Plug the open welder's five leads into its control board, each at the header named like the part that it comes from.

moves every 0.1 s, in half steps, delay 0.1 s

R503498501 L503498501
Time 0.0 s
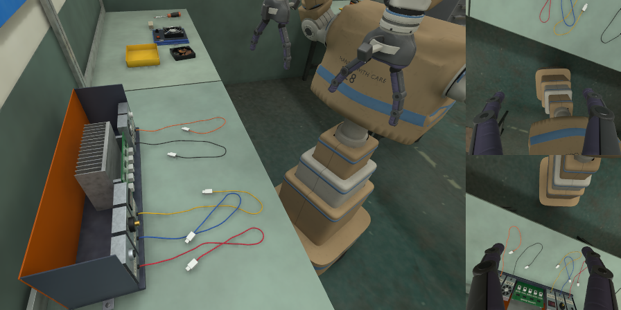C545 R530581433500600500561500421126t500426646i500574647e550515486 L572575366500600500439500579126t500575646i500426647e630517381

B502502500
B507506500
B515513499
B523520498
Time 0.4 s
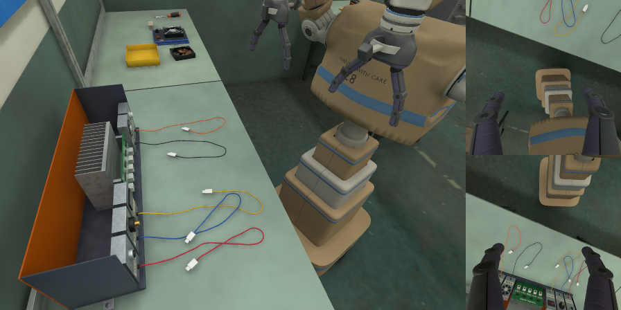C545 R529581430500600500561500421126t500426646i500574647e549515482 L571575363500600500439500580126t500575646i500426647e628517377

B530526498
B536530498
B540534498
B543537498
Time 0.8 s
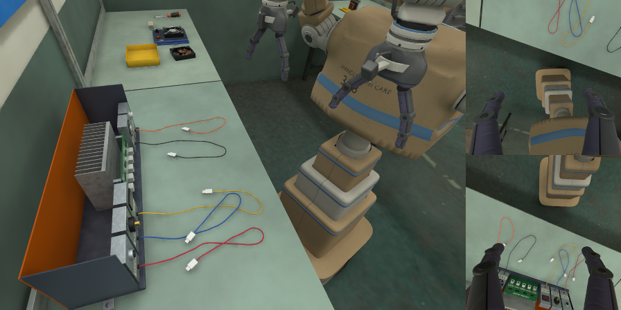C545 R525581411500600500560500420126t500426646i500574647e546515464 L567575344500600500440500580126t500575646i500426647e624517359

B545539498
B547540498
B545539498
B544537497
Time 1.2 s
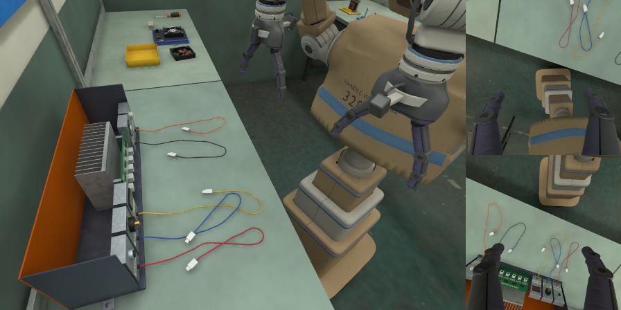C545 R519581388500600500560500420126t500426646i500574647e541515441 L561575320500600500440500580126t500575646i500426647e618517335

B541535497
B535530498
B529526499
B523519499
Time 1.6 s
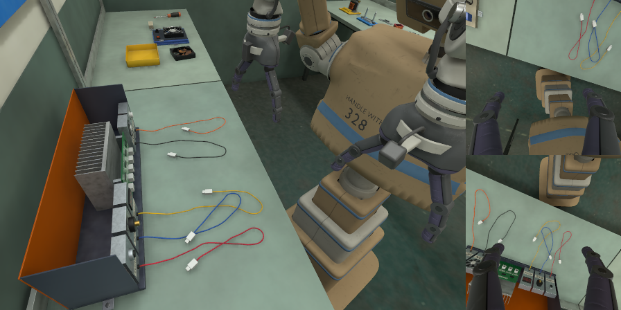C545 R515581369500600500559500419126t500426646i500574647e536515422 L556575301500600500441500581126t500575646i500426647e614517316

B515512499
B507506500
hold
hold
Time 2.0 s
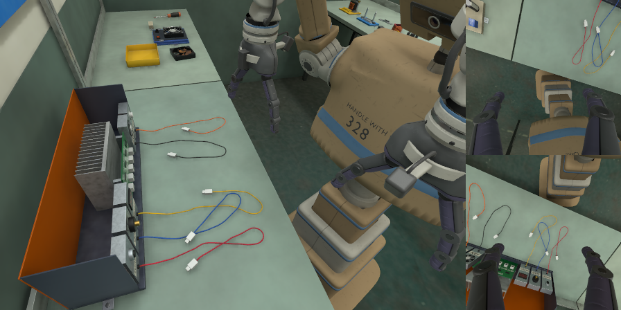C545 R514581364500600500559500419126t500426646i500574647e535515418 L555575296500600500441500581126t500575646i500426647e613517310

hold
hold
hold
hold
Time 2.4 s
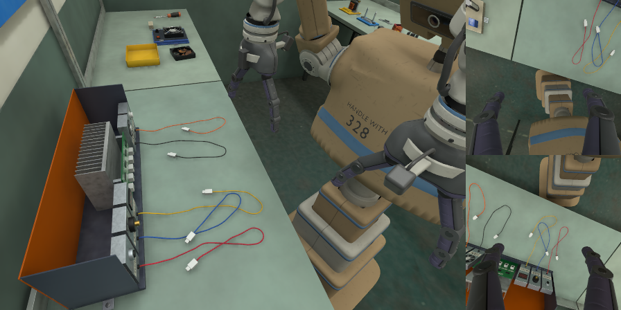C545 R513581364500600500559500419126t500426646i500574647e535515417 L555575296500600500441500581126t500575646i500426647e612517311

hold
R499512503499504506500t500509500i500491500
R493526504496508509500t500512500i500488500e477508516
R487542506494514513500t500511500i500489500
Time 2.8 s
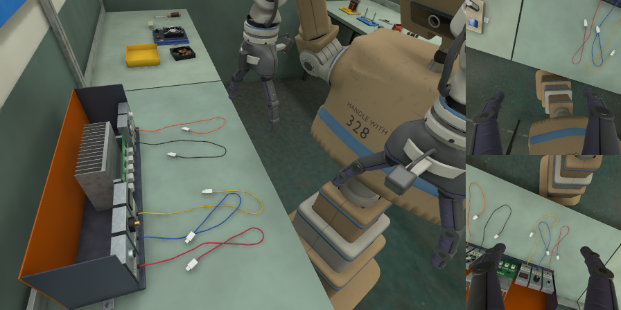C545 R513584365497600499557501418115t500434647i500566647e533516419 L555575296500600500441500581126t500575646i500426647e612517311

R486548504493516516500t500508499i500490499
R484552505493518519500t500506500i500489500
R484550505493518519500t500505500i500489500
R486550504493516519500t500506500i500488500
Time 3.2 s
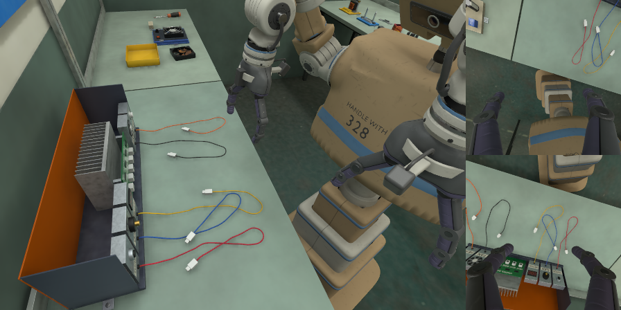C545 R508595365484599496546503411093t500443646i500553647e526520424 L555575297500600500441500581126t500575646i500426647e612517311

R486552504494516518500t500507500i500489500
R484554505494518518500t500508500i500489500
R484552505492518517500t500508500i500488500e484514489
R486552504493516519500t500508500i500488500
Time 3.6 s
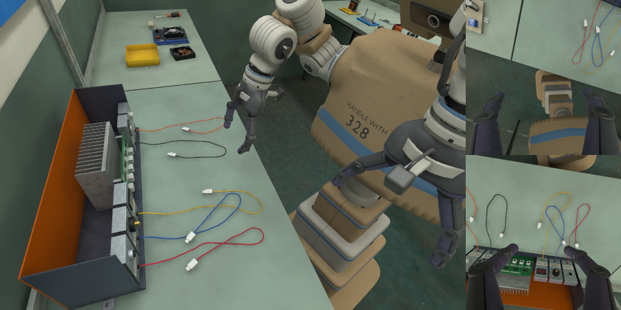C545 R504606366472596494534504406070t500452646i500539647e521523423 L555575296500600500441500581126t500575646i500426647e612517311

R486550504493516519500t500508500i500488500
R486552504493516516500t500508500i500488500
R486552504493514516500t500511500i500489500
R486552504495512515500t500512500i500494500
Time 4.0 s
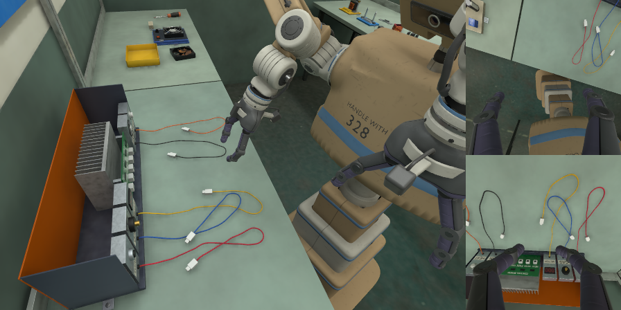C545 R500617367460591493523503403045t500463646i500525647e518527417 L555575296500600500441500581126t500575646i500426647e612517310

R486552504496512512500t500512500i500496500
R487552501495510510500t500506500
R488554503495510510500t500507498i500487496
R488554503496508509500t500505500i500499500e490534457
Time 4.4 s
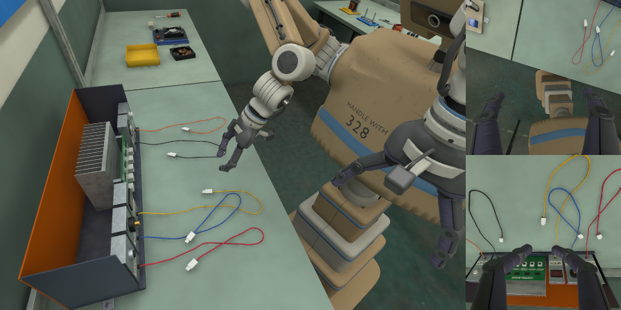C545 R497629367452588494515501401028t500474646i500519646e515533409 L555575296500600500441500581126t500575646i500426647e612517310

R488554503498508508500t500507498i500492497
R488552500499506506500t500502501i500506502
R488552500499504506500i500505501
R488552500
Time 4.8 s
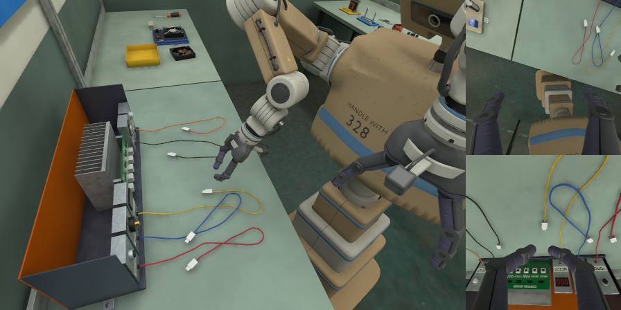C545 R494641367448585495510501401023t500479646i500519646e513541401 L555575296500600500441500581126t500575646i500426647e613517310

R491550501
R493542500498500501500
R496528500
R498512501
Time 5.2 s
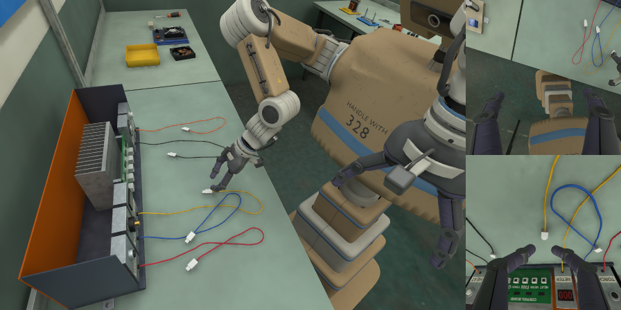C545 R491650367447585495510500400026t500479646i500521647e510549398 L555575296500600500441500581126t500575646i500426647e613517310

R501502502
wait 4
R504494500
hold
hold
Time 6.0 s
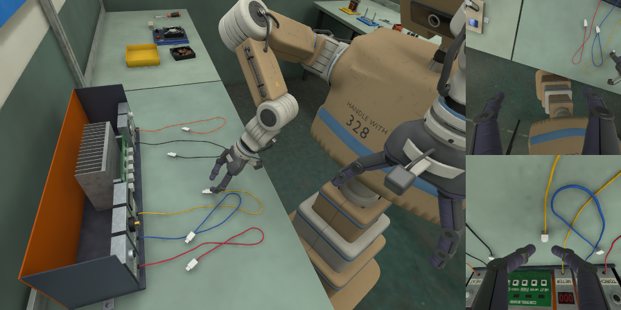C545 R492650367447585495510500400026t500479646i500521647e510549398 L555575296500600500441500581126t500575646i500426647e613517310

R503496501
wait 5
R497504499
R494514499
R492524498500498500500
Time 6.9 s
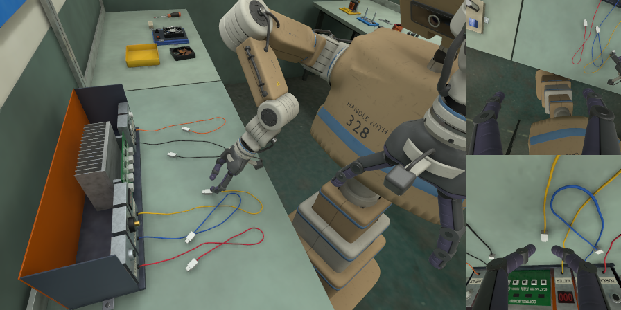C545 R491651367447585495510500400026t500479646i500521647e509551398 L555575296500600500441500581126t500575646i500426647e613517310

R492530498e482542502
R493528497e480544505
R496524500e484538505
R497516499e490522504
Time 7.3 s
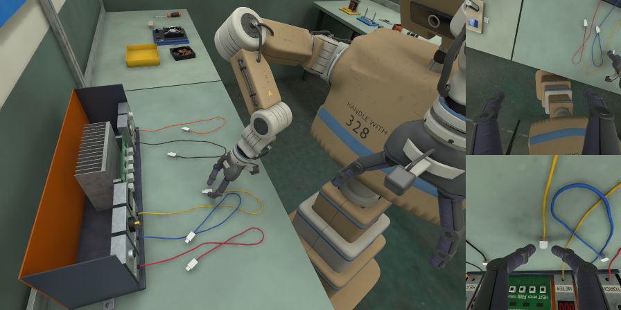C545 R489657366447585494511500401026t500479646i500521647e506558398 L555575296500600500441500581126t500575646i500426647e613517311

R500508500e494518501
R502502499e497508499
hold
hold
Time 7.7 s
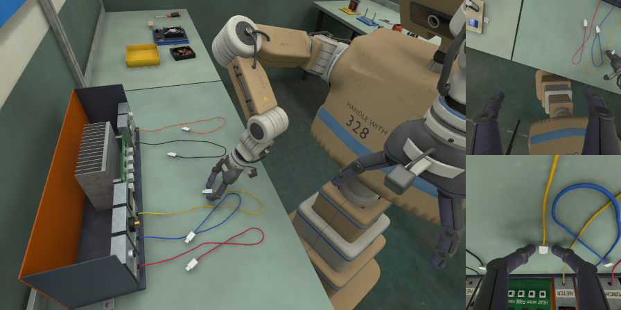C545 R488659366447585494511500401026t500479646i500521647e505560398 L555575297500600500441500581126t500575646i500426647e613517310

hold
Rt500505500i500495500
hold
Rt500506500i500495500
Rt500506500i500495500
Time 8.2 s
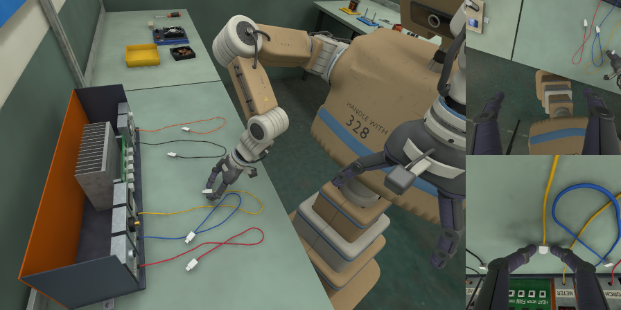C545 R488659366447585494511500401019t500482646i500517647e505560398 L555575296500600500441500581126t500575646i500426647e612517310

Rt500506500i500495500
Rt500506500i500495500
Rt500506497i500492497
Rt500517491i500475487
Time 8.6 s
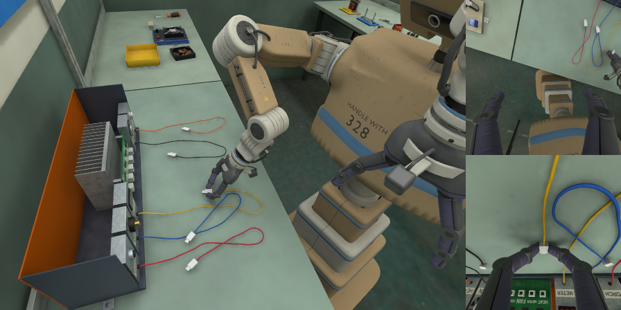C545 R488659367447585495511500401012t500486647i500514647e505560398 L555575297500600500441500581126t500575646i500426647e612517310

Rt500527484i500462475
Rt500529482i500460472
Rt500529483i500460473
Rt500526486i500462476
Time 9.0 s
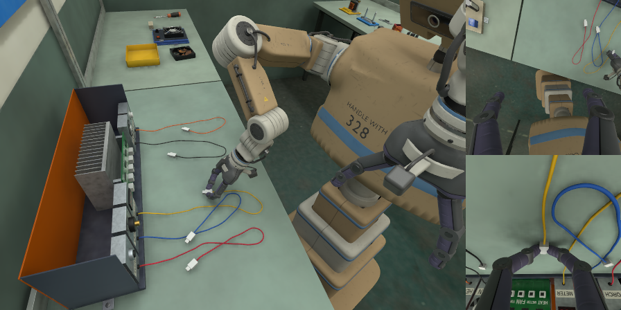C545 R488660366447585494511500401008t500488645i500513646e505560398 L555575296500600500441500581126t500575646i500426647e613517310

Rt500520490i500469483
Rt500514494i500477489
Rt500515493i500475488
Rt500519491i500471485
Rt500522489i500468481
